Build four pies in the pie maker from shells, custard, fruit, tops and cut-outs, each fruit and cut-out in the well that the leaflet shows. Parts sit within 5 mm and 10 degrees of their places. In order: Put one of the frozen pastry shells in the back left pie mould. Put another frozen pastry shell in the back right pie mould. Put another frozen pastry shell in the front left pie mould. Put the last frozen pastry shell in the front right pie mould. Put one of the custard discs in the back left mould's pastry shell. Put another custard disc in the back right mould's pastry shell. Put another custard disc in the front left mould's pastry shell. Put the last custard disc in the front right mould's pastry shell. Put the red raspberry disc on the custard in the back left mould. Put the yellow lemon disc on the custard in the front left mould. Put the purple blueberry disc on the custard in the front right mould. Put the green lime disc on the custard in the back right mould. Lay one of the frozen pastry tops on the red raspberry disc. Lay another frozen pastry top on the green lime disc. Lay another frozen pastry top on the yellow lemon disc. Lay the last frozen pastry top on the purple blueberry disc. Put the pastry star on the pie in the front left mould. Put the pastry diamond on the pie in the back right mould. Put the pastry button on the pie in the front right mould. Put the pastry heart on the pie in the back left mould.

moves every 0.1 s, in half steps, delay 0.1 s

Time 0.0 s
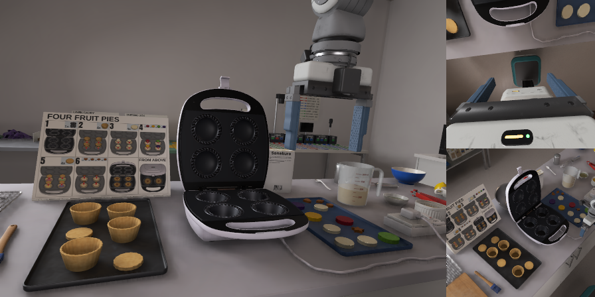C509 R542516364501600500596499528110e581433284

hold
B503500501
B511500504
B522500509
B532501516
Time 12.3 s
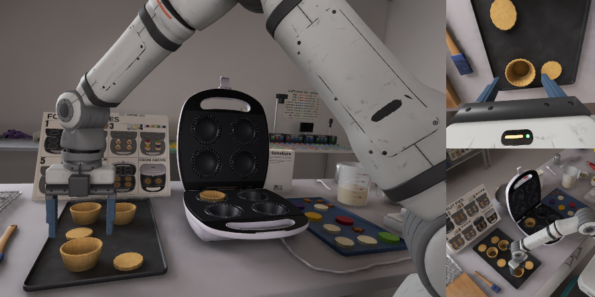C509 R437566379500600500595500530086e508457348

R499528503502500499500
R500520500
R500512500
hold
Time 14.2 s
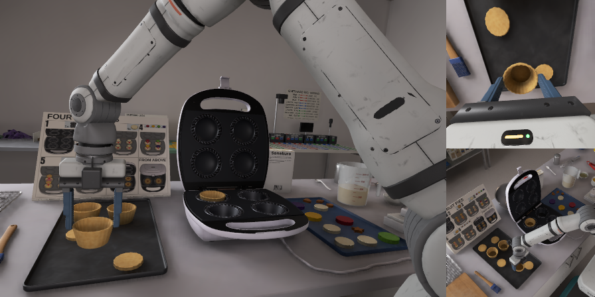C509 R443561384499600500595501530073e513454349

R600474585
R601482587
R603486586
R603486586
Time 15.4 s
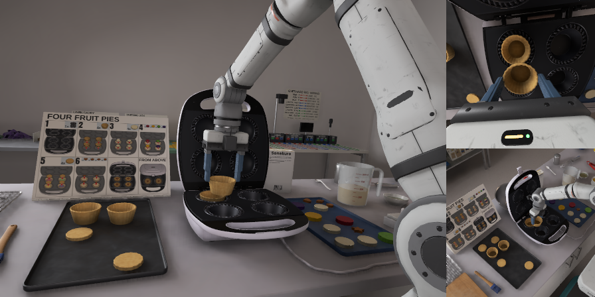C509 R505550438499600499595501530073e544447367

R589506577
R575516564502500499500
R551524541
R527528522
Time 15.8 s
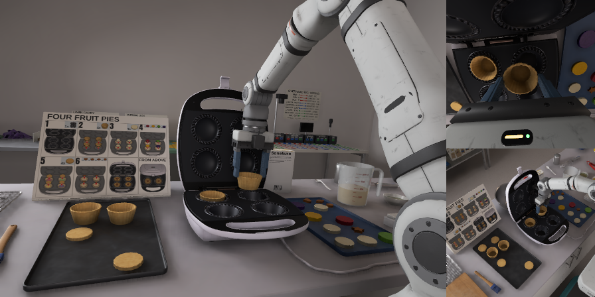C509 R524550454499600499595501530073e550451376

R508520507
hold
hold
hold
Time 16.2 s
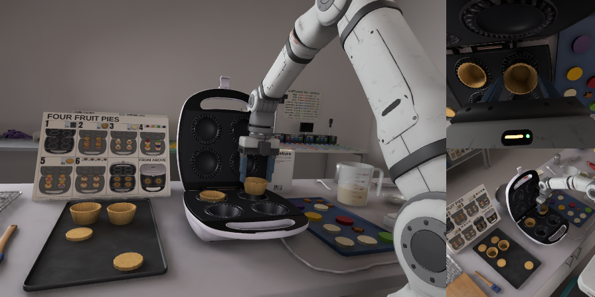C509 R527554457500600500595500530073e551453379

R498506501
R498512501
R498522501
R498528501
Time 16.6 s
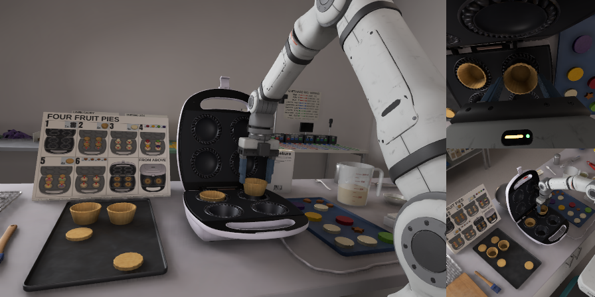C509 R527556457500600500595500530073e551453379

R498532501
R500530500
R499524498
R500516500502500499500
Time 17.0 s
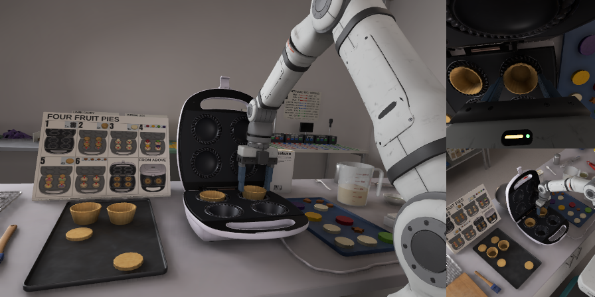C509 R527562457500600500595500530073e550456382

R500508500
R502504499500500500513
hold
hold
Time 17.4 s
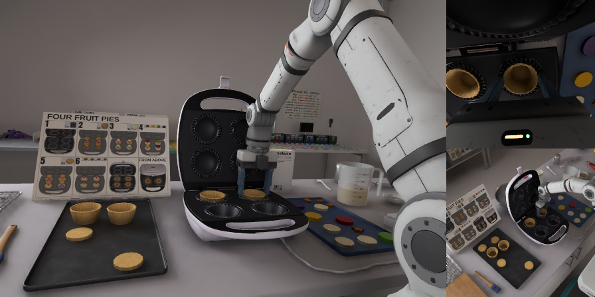C509 R527564457500600500595500530073e550456383

hold
hold
R500500500
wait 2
R495482498
R484464495
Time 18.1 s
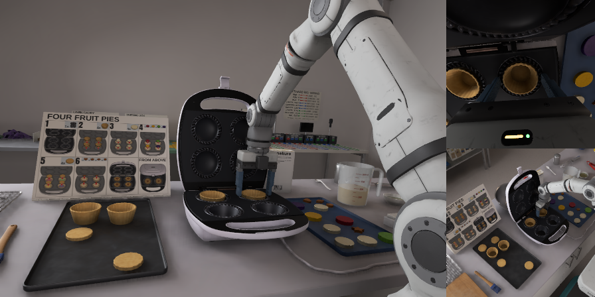C509 R527565457500600500595500530086e550456383

R452458487500496500500
R422466478500494500500
R395482472500490500500
R379496469500484500500
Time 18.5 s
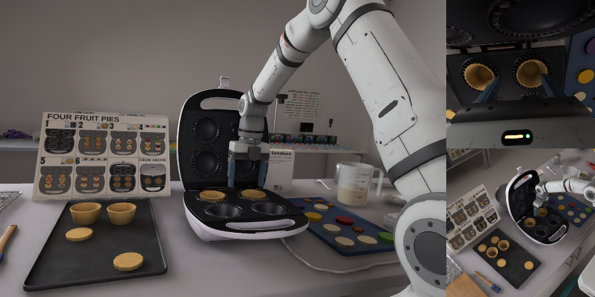C509 R518557455500600500595500532086e546454379

R373506466500482500500
R373510466500482500500
R375510465500480500500
R375512465498480501500
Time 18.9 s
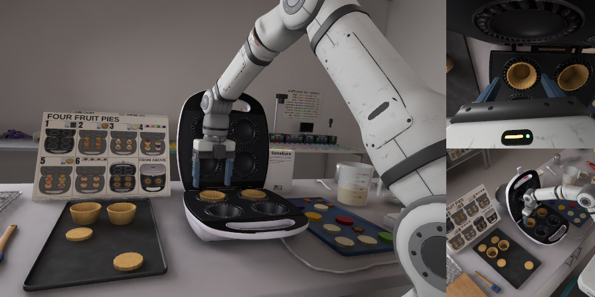C509 R492558448501600500590499543086e535457377

R373512466498480501500
R376512467501482502500
R376512467501482502500
R377512466499482503500
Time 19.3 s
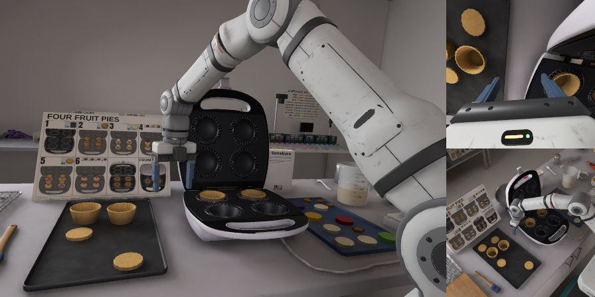C509 R466560440501600500583499556086e521464376

R388514469498484501500
R405516476500488500500
R434518483501492502500
R460520489
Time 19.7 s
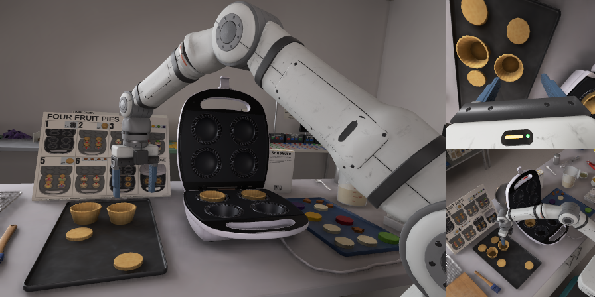C509 R443563434501600500576499565086e508474376

R484512495
hold
hold
hold
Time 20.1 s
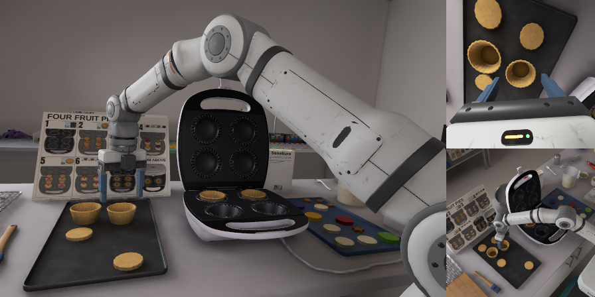C509 R437566432500600500575500566086e504478376

hold
hold
R500512500
R500524500
R502532499
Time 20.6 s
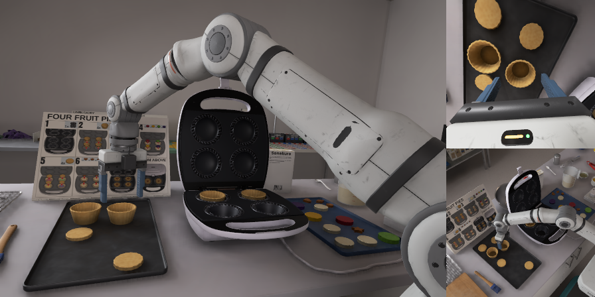C509 R437566432500600500575500566086e504478376

R500526500
R500518500
R499512498
hold
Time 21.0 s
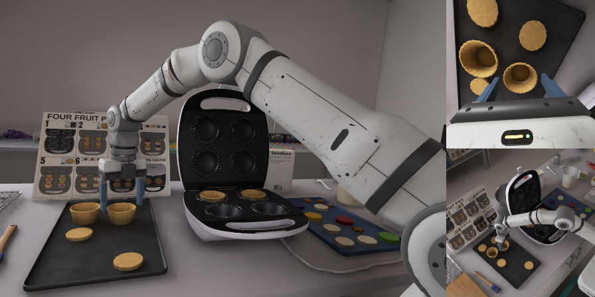C509 R437572432500600500575500566086e503480377

hold
R502500499500498500484
hold
hold
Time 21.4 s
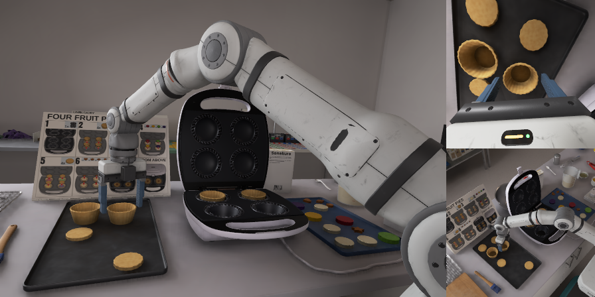C509 R437573432500600500575500566086e503480377

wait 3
R500500500500500500495
hold
hold
R500480500
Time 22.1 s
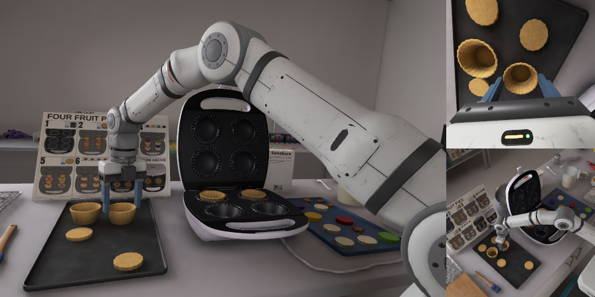C509 R437573432500600500575500567073e503480377

R504456500
R521432498
R542420493
R571426489499502498500
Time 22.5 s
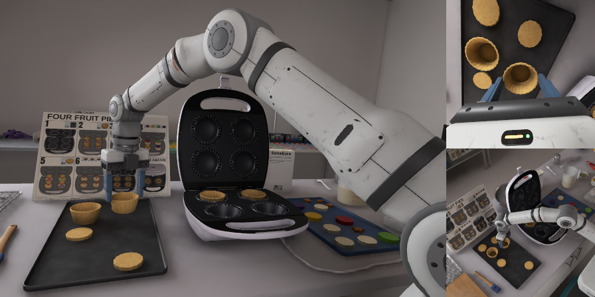C509 R440563432500600500575500567073e506476375

R595442483499502498500
R612462481
R621478481
R626490480
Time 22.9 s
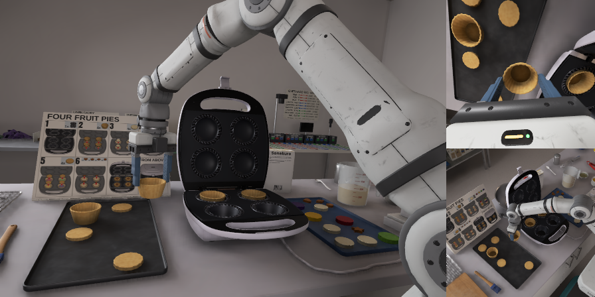C509 R461552429500600500575500566073e519460369

R626494480
R623496480500502500500
R621496481
R609500483
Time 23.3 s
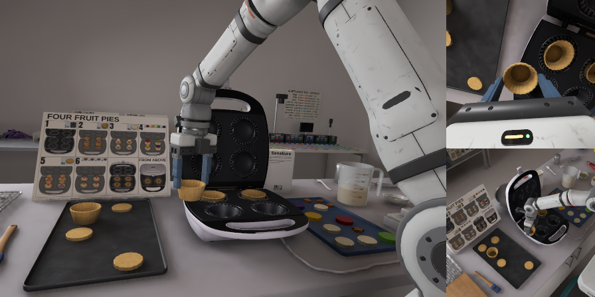C509 R486552425499600500576501565073e534448363

R592502485
R562510489
R537514494
R517512498
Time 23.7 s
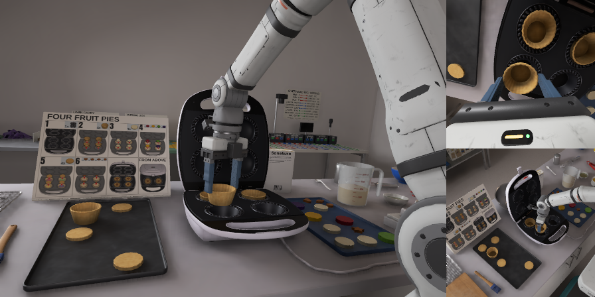C509 R503553422499600500576501565073e544443358

hold
hold
hold
R500504500
R503512501502500499500
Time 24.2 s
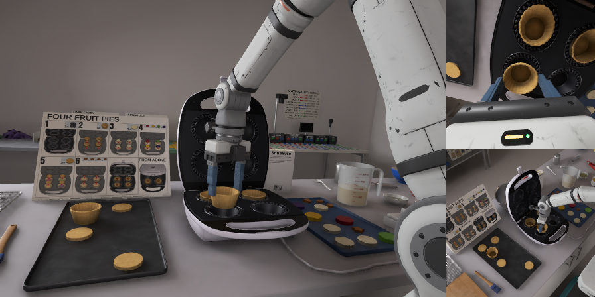C509 R505554422500600500576500565073e545443358

R503524501
R502532499
R502534499
R502530499
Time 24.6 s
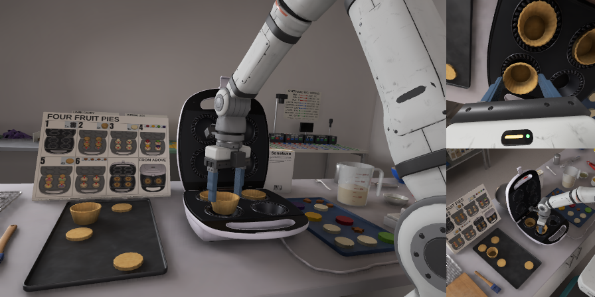C509 R505559422500600500576499565073e544444360

R502524499
R500516500
R500508500
R500504500500500500513
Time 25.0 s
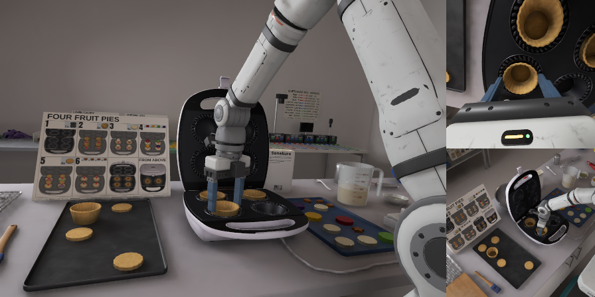C509 R505564422500600500576500566073e542445362

hold
hold
R500500500
hold
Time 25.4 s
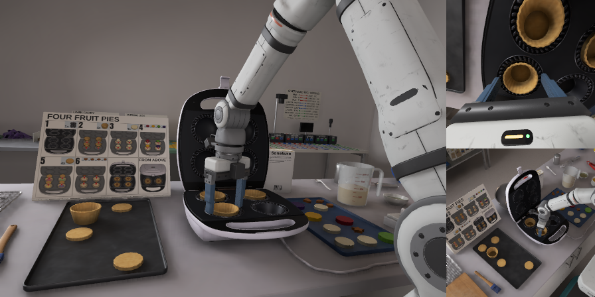C509 R505565422500600500576500566086e542446363

hold
R496482500
R485466501500502500500
R456460503500504500500
R424468507500506500500
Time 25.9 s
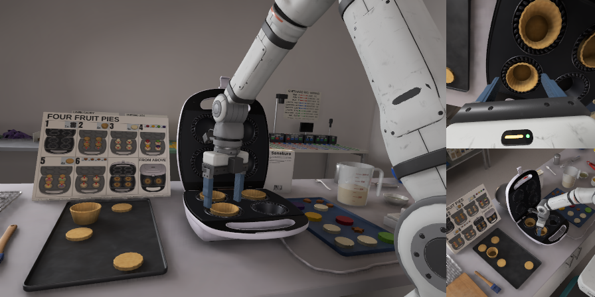C509 R503560422500600501576499565086e542445361

R394482509501508502500
R379496510501512502500
R373506509501514502500
R371510510502514504500
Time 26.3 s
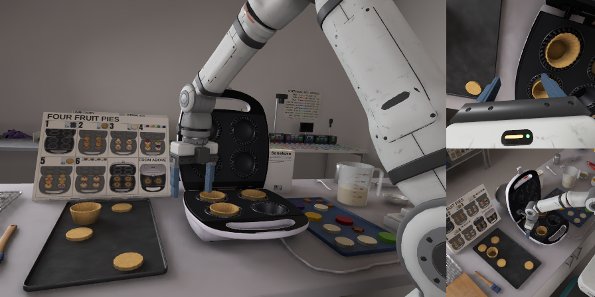C509 R481557424500600501581499559086e534449363

R372512512502516504500
R374512511504516503500
R372514512504516503500
R371514510504516503500
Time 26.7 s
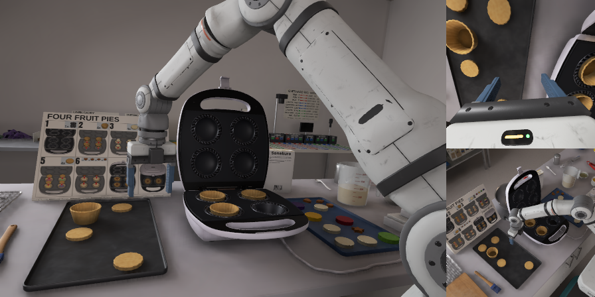C509 R454559426499600503587499550086e519459368

R374514511504516503500
R377514511504514503500
R388514510502512504500
R404516508502508504500
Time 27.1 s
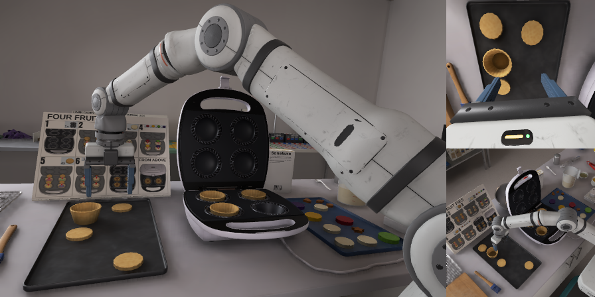C509 R428562428499600505592499540086e502476371

R435520505501506502500
R461520503
R484512504
R496504502
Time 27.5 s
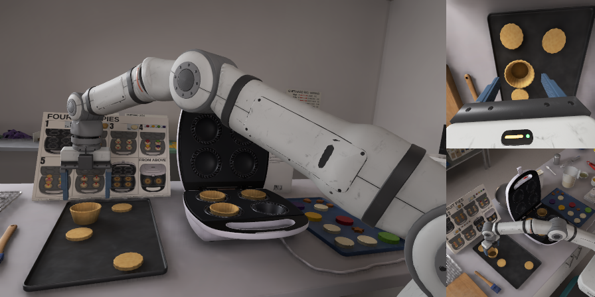C509 R415566429498600506593499536086e493493374

hold
hold
R501510497501500502500
R501522497
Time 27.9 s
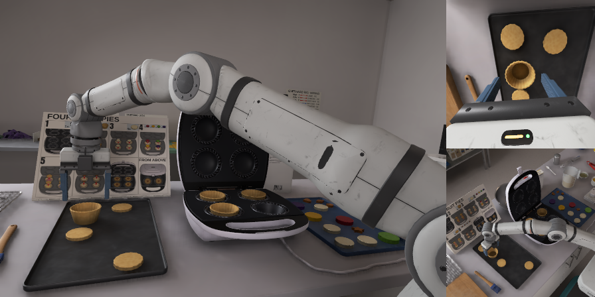C509 R415566429498600506593500536086e492493374

R499526498
R499526498
R500518500
R500510500
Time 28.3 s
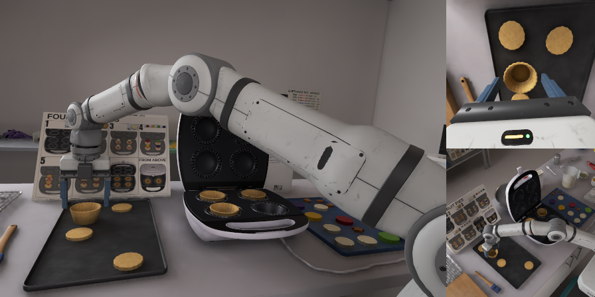C509 R415571428497600506593500536086e492494374

R500504500
hold
R502500499502500499484
hold
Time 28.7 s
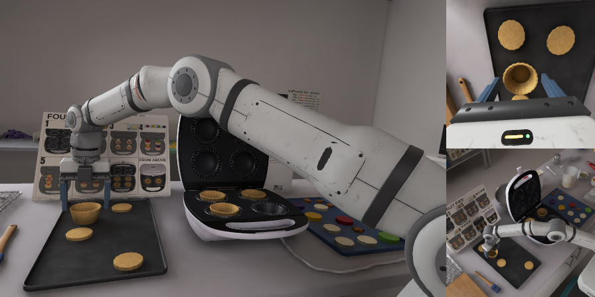C509 R415572429497600506593500536086e492495374

hold
R500500500
hold
hold
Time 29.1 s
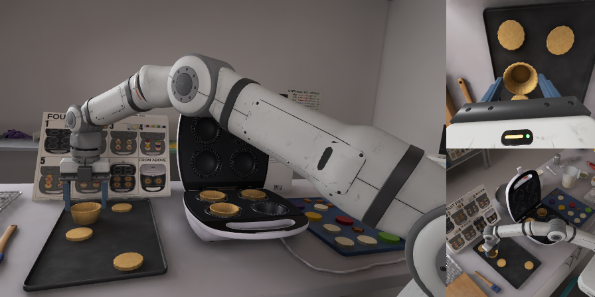C509 R415572429498600507593500536073e492494374

hold
R500500500500500500495
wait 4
R502478499
R511454499
R539434502499500503500
R572430503
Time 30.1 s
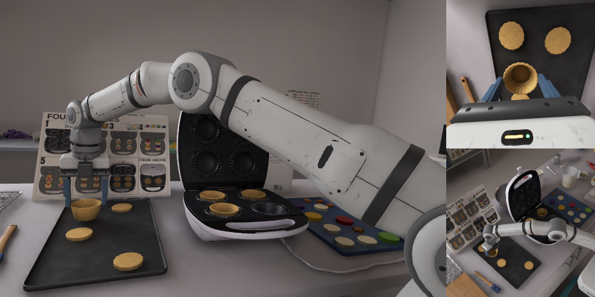C509 R416568428498600507593500536073e493492373

R604438503
R623456500
R632472502499502498500
R636482504
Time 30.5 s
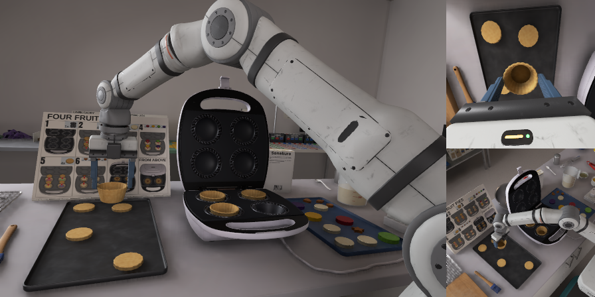C509 R435556429496600507593501536073e507470370

R636486504501502497500
R635488503501504497500
R635486503
R634486505
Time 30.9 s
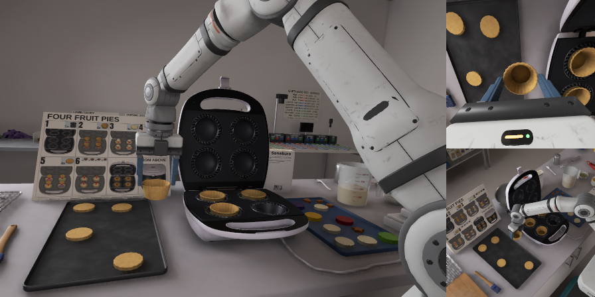C509 R464553430497600507594501535073e524455366

R634486505499502498500
R633488503
R635488503499502498500
R636488504500504500500
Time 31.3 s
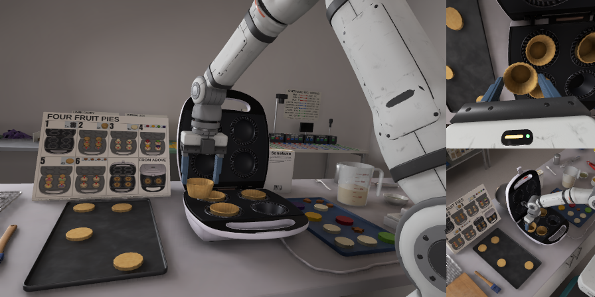C509 R492551431497600507594501534073e540446362

R636490504
R633494506
R619502507
R600512505501502497500
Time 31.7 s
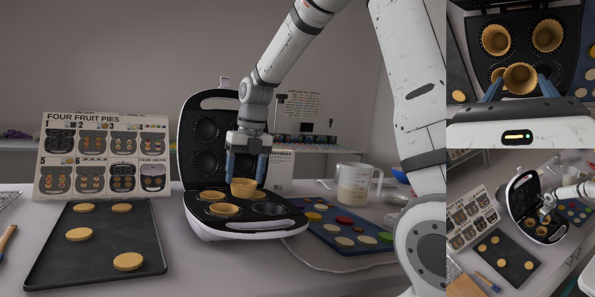C509 R520549432496600507595502532073e553441357

R567524503
R535530502
R513522502
hold
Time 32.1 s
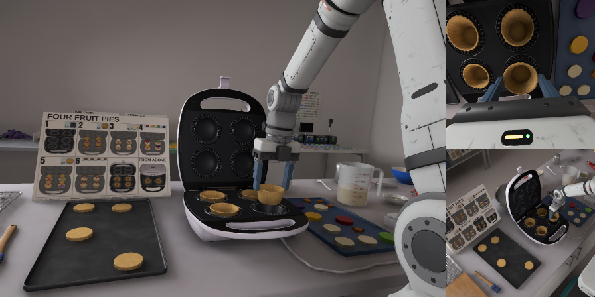C509 R535554433497600507595501531073e558440357

hold
hold
R497514499
R496530497
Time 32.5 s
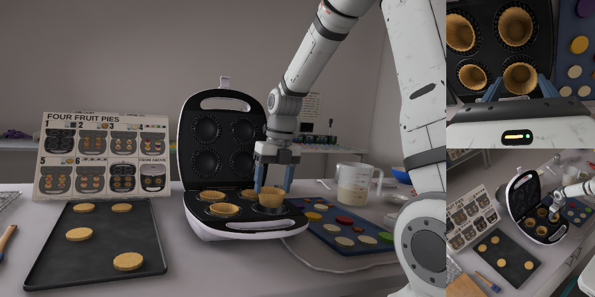C509 R535555433497600507595500531073e557440358

R498538496
R498534496
R501528497
R500518500
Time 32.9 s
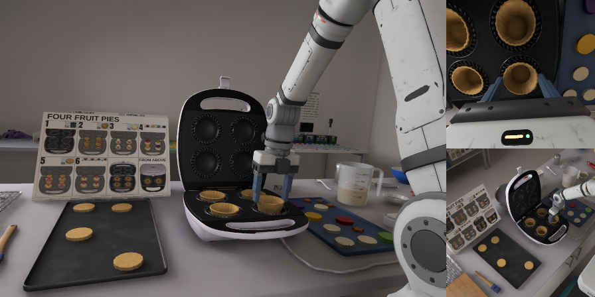C509 R535562432497600507595500531073e556442362

R500510500499500498500
R500506500499500498513
hold
hold
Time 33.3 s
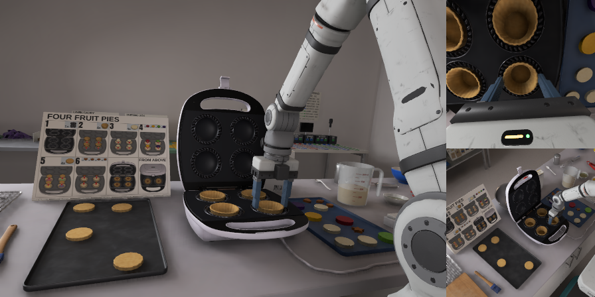C509 R535565432498600506595500531073e555443364

hold
hold
hold
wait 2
R509486500
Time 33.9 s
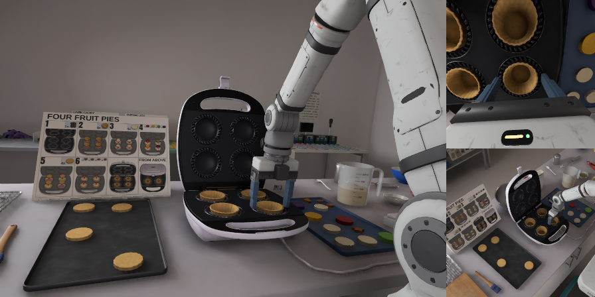C509 R535565432498600506595500531086e555443364

R524474503
R557474508498500501500
R586482513498500501470
R610492516497500499500
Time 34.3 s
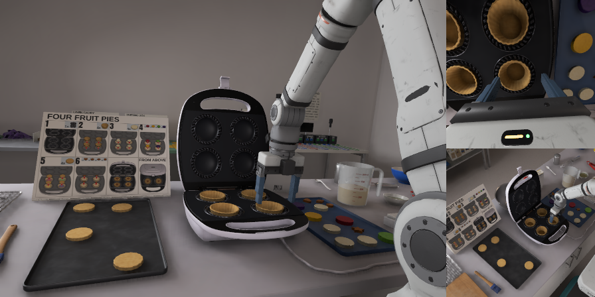C509 R540561433498600506595500531086e558442362

R622498516496502497500
R625510517495502498500
R620522517495500498500
R599538515496500497500
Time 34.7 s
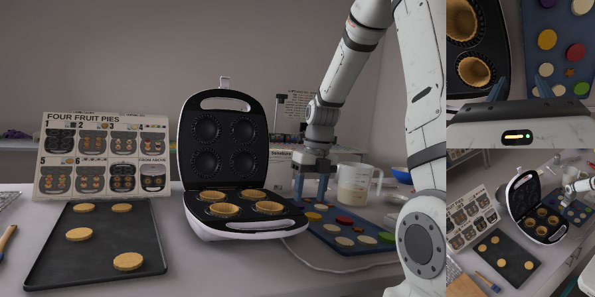C509 R565560437498600503595501531056e567442364

R574552511495502496500
R541552505
R517542502
R504522498
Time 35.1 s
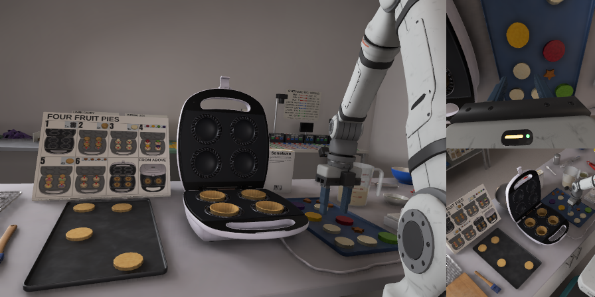C509 R581570439499600500595501530056e574447372

R499508498
hold
hold
R499512503
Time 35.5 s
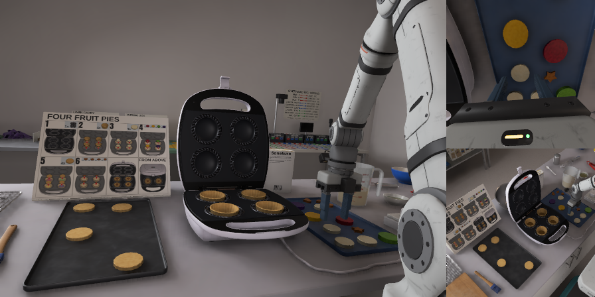C509 R581573439500600500595500530056e574448374

R499526503
R499532503
R498528501
R499520498
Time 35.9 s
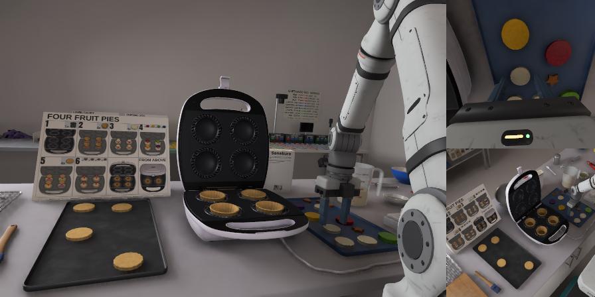C509 R581577440500600500595500530056e574450377

R499512498
hold
R501500502
R500500500499500498486
